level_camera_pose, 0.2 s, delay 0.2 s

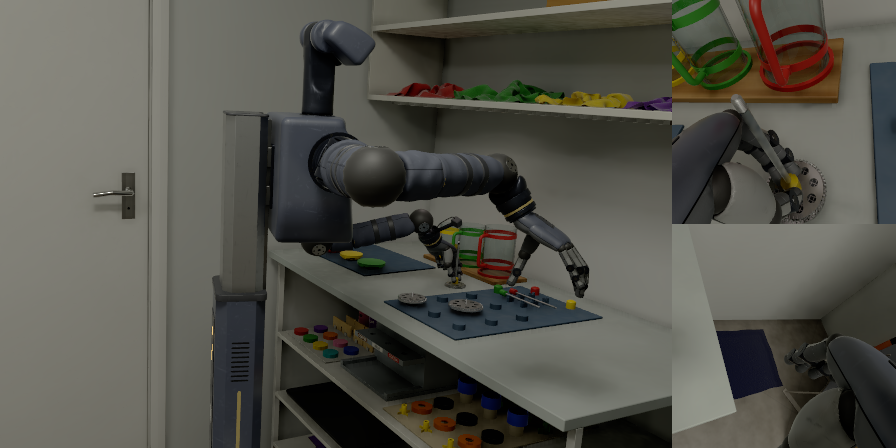R 399 324 1235, 0 100 0, 96 0 -29, 96, tips 15 -12 123, 21 106 124, 4 106 125, -13 107 122, -28 104 102. L 392 538 2073, 30 94 -17, -51 0 -86, 8, tips 16 -36 124, 23 -59 125, 6 -59 125, -9 -41 58, -21 -41 52. Base. Camera 565, 1 19 98, 100 -5 0
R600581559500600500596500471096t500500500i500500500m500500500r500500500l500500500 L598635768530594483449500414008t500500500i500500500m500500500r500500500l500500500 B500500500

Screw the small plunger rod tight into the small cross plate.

L598636768510594467405499469000t501481493i499509497m499510496r499498498l500500499
